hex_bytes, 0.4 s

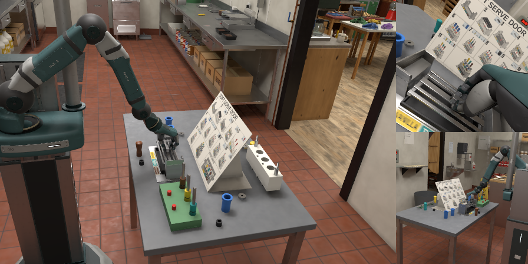R -77 782 1252, -1 99 12, 97 -1 23, 8, tips 16 33 125, 21 55 126, 4 57 125. Base. Camera 1714, 4 49 87, 100 -7 0

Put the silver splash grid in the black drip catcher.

7E77F789C800800800FFF800800800800800800800800800800800800
